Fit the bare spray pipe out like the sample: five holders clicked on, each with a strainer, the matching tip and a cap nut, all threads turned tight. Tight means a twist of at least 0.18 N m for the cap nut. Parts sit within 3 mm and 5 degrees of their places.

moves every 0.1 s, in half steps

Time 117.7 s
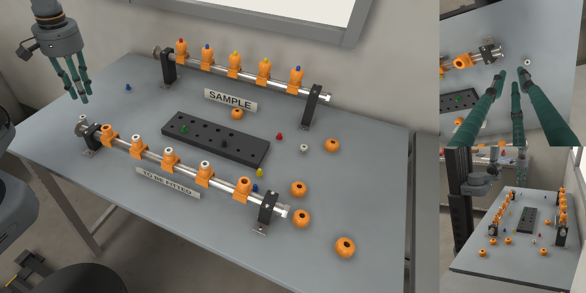C545 R403618423500600499400500498032e369526378

R443562549
R461564534
R479554519
R493538507
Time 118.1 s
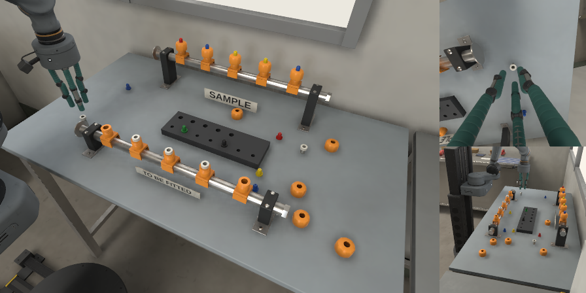C545 R395630429500600499400500497032e368527386

R500522502
R502510500
hold
hold
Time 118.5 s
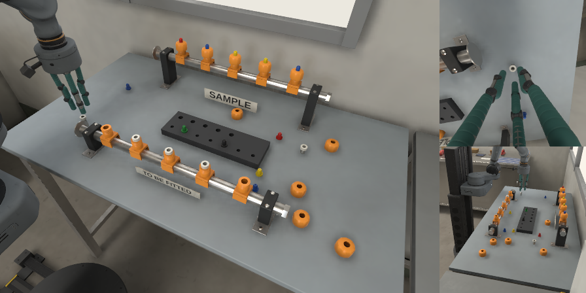C545 R395632429500600500400500498032e369527387

hold
R500500500
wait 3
R495504497
R493510493
R493522493
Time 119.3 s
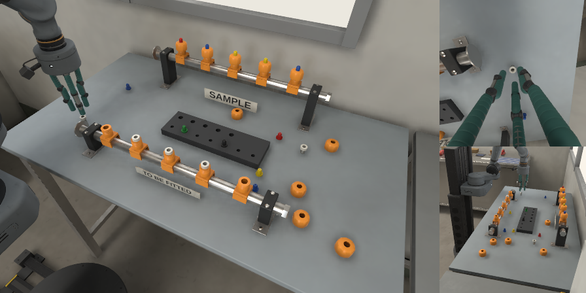C545 R394634429500600500400500497032e369527386

R497532496
R500532498
R500526500500502500484
R500516500
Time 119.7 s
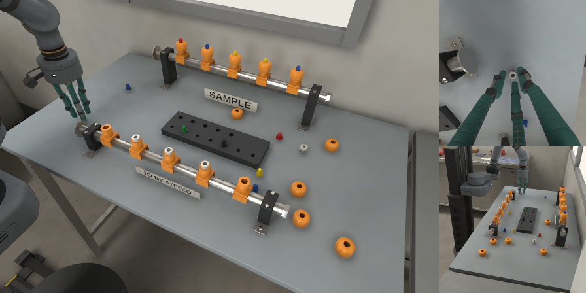C545 R394640428500600500400500498032e370528390

R500508500
hold
hold
hold
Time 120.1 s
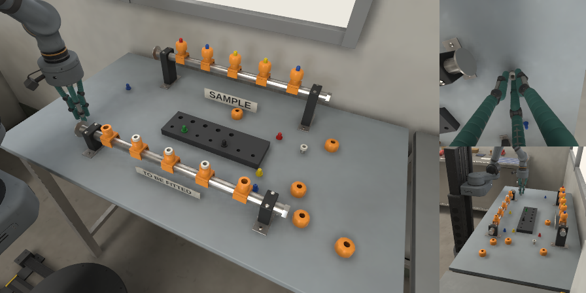C545 R394641428500600500400500498018e371528390

hold
hold
R500490500
R500476500e484498488
R502452500
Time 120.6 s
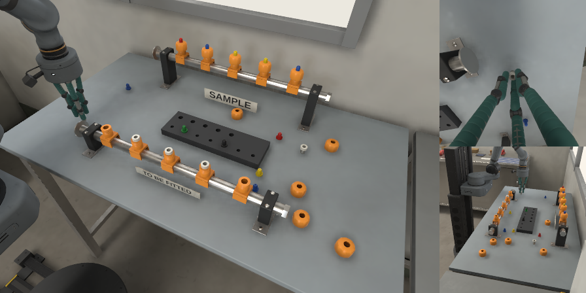C545 R394637428500600500400500498018e369528389

R505430495
R523422480
R541422463
R554426453
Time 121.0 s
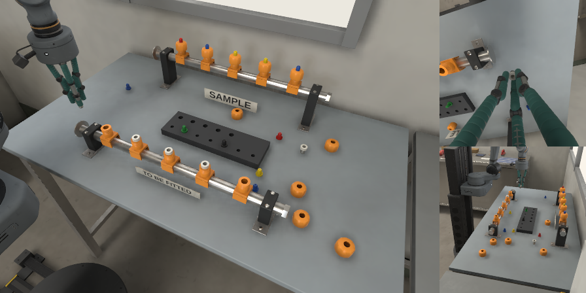C545 R400620423500600501400500498018e366526379

R559434448498498500500
R564450444
R567468439
R571484436
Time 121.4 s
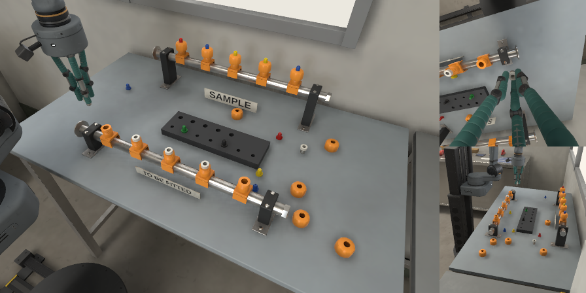C545 R414610410500600501400500497018e368526373

R569496439
R564502444
R557502451
R537500466
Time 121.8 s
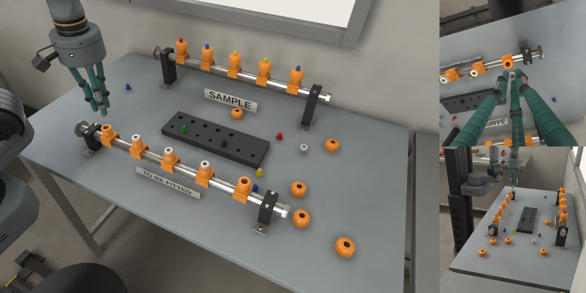C545 R427610398499600500400499498018e375526372

R519500481
R507500493
hold
hold
hold
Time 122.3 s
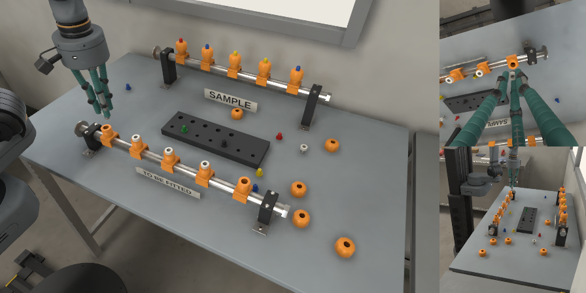C545 R429610396500600500400500498018e376526372

hold
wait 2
R497504496
R493510493
R490518489
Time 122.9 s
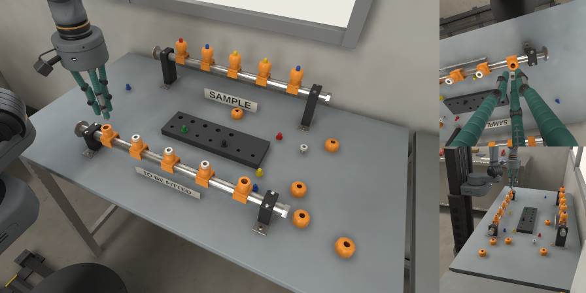C545 R428611396500600500400500498018e376526372

R490524489
R493524493
R495520497
R498518498
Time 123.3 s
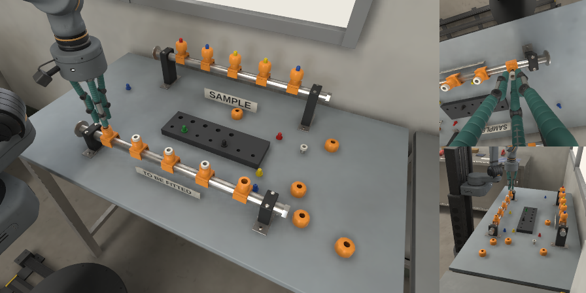C545 R426617394500600500400500498018e375526371

R500518500
R500518500
R500514500
R500510500
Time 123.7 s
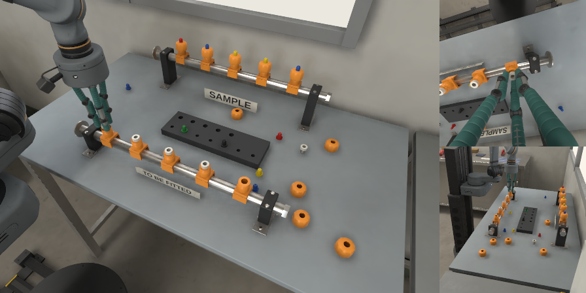C545 R426620394500600500400500498018e376526372

R500506500
hold
hold
R500502500502500500511
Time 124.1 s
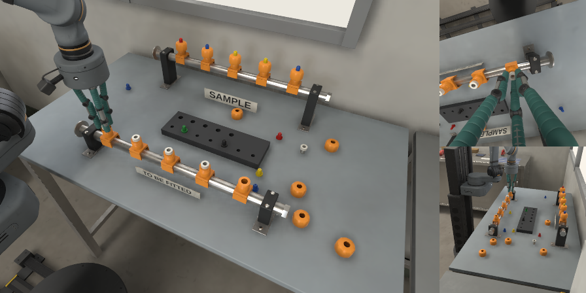C545 R426621394500600500400500497018e376526372

hold
hold
hold
R500500500
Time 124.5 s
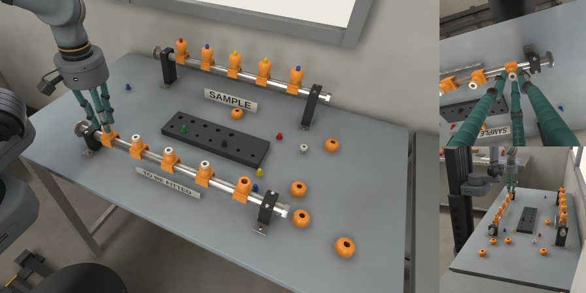C545 R426621394500600501400500498029e376526372

hold
R500496500
R500486500
R503470506
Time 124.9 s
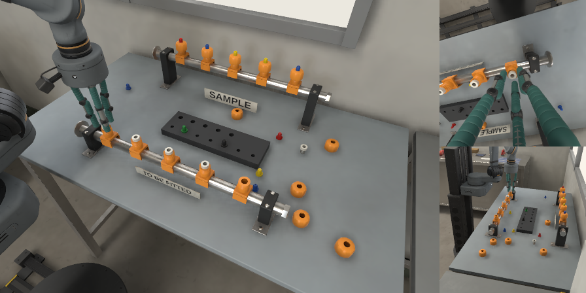C545 R426619394500600500400500497029e375526372

R508452515
R514450526
R518460538
R518476538
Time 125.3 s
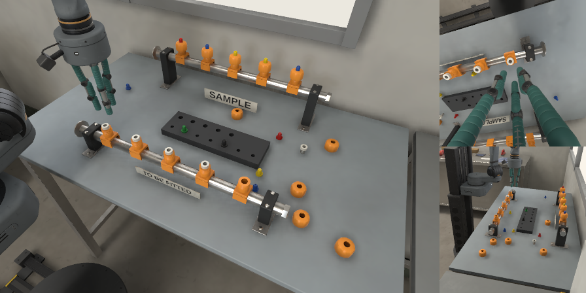C545 R430609401500600500400500498029e377526372

R512492524
R506498511
hold
hold
hold
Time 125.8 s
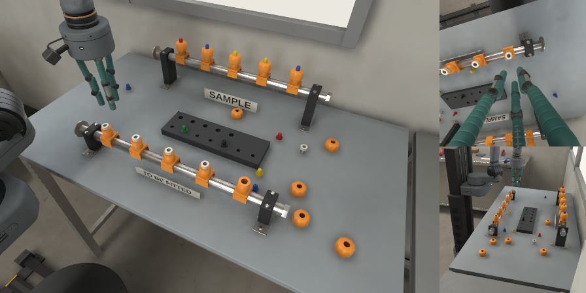C545 R431608403500600500400500498029e380526374

B500496500
B500487500
B499475500
B499462500
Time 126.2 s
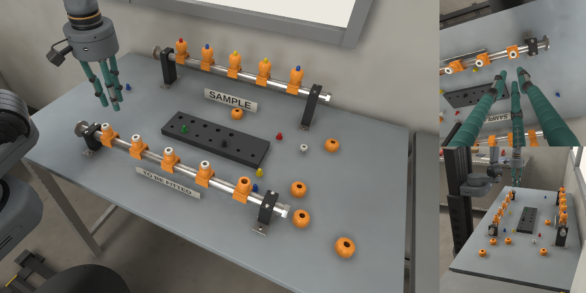C545 R435608401500600500400500498029e385526371

B500451500
B499444501
B499440501
B499440500
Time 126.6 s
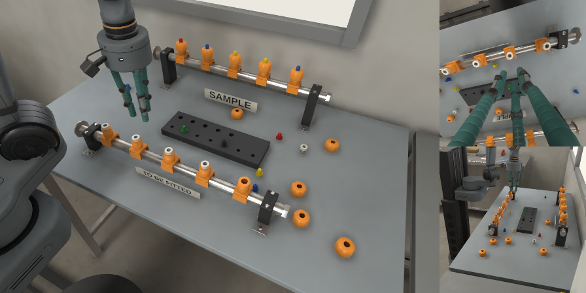C545 R457608389500600500400500497029e406526361

B499441500
B499447500
B499455501
B500465501
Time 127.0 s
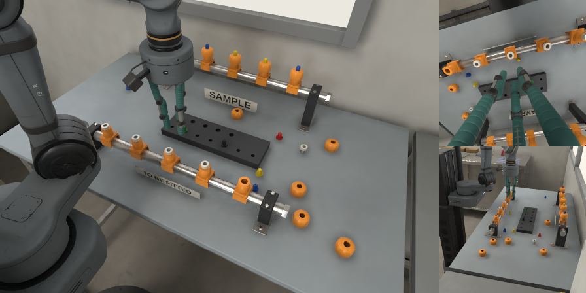C545 R479608378500600501400500497029e427526350

B499477500
R498500502 B499490500
hold
hold
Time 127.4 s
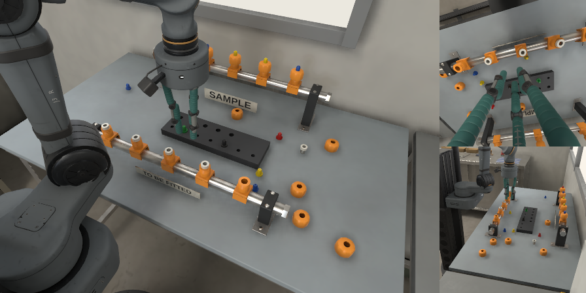C545 R484608376500600501400500497029e433526347

hold
hold
hold
hold
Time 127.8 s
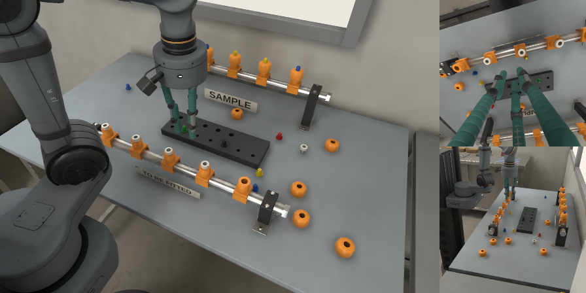C545 R484608376500600501400500497029e433526347

R510510502
R527524506500500500503
R550546512500500500503
R571560517502500498503
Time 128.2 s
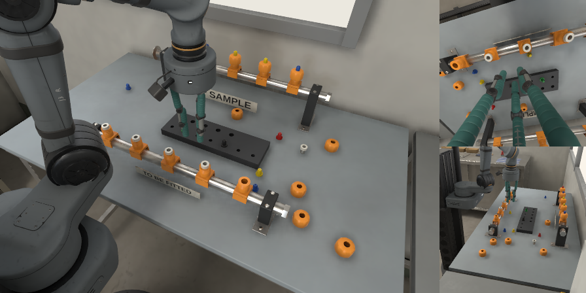C545 R490614377500600500400500497032e439526350

R588558519
R594548520503500495500
R600530521
R603512523
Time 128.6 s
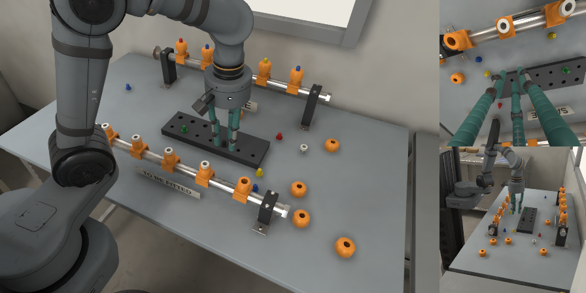C545 R510624382501600501400501497032e459531356

R607504524503500495500
R607500524
R607498524503500495500
R605500524503500495500
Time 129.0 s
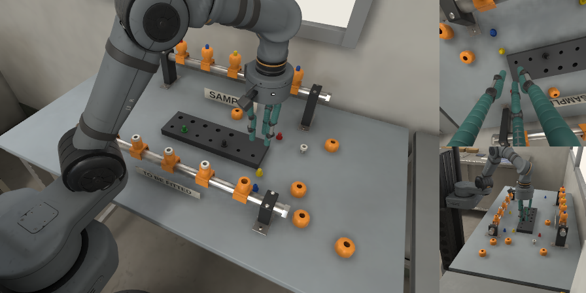C545 R533625387502600502400502497032e479539360

R605500524503500495500
R607500524503500495500
R598504521503500495500
R586510519503500495500
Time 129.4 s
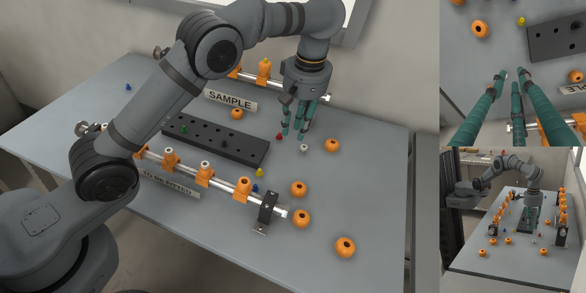C545 R555626391504600503400504497032e499554363

R563524515
R538534510
R519526507
R507514503
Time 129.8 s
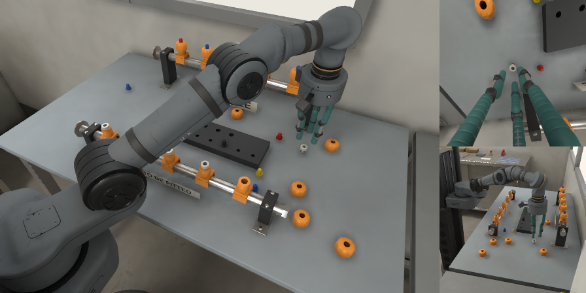C545 R564632394505600503400505497032e509566364

R502506500
hold
hold
hold
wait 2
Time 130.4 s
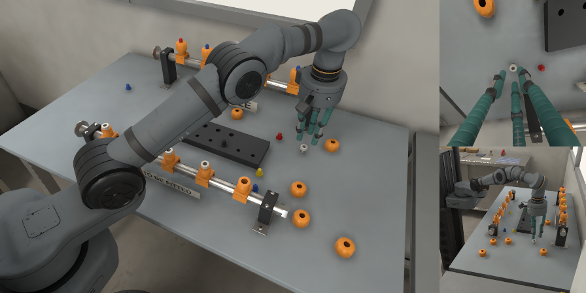C545 R565632394506600504400506497032e508565364

hold
R495504497
R493512493e487478494
R493522495e489482496
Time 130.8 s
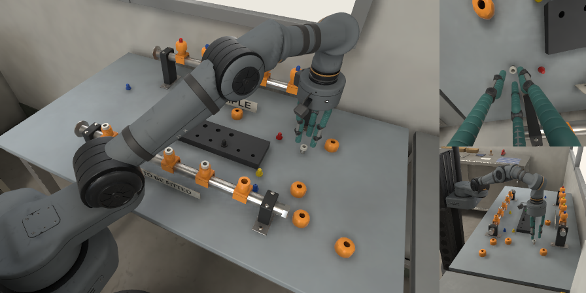C545 R564634393506600504400506497032e507563363

R498530498
R500532502
R502528500500502498484
R502516500
